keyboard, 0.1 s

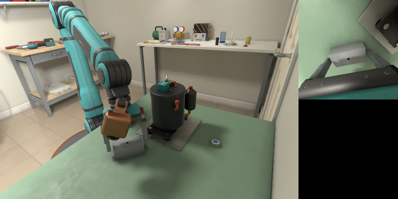R -97 372 420, 8 96 -28, 96 0 27, 110. Camera 407, -3 46 89, 100 7 0

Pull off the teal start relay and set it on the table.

> d2 r19 w1 q5 j1
